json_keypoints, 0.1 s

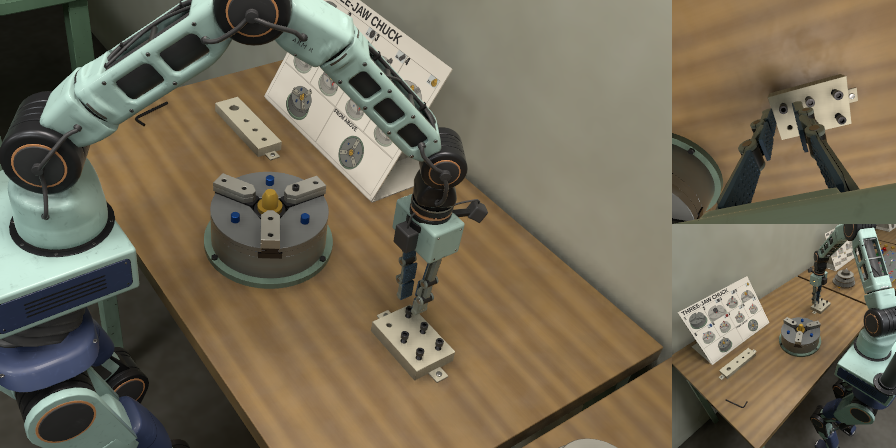R 489 -291 77, 0 0 -100, -1 -100 0, 27. Base. Camera -211 -955 1049, 47 59 -66, 82 -56 8
{"arm": {"points": [488.6, -291.4, 196.7, 489.2, -267.4, 76.8, 488.5, -314.4, 76.6]}, "base": [0.0, 0.0, 0.000]}

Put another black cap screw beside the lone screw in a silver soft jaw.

{"arm": {"points": [488.0, -289.7, 195.1, 489.0, -266.2, 75.1, 488.6, -313.2, 75.1]}, "base": [-0.1, 0.1, 0.000]}
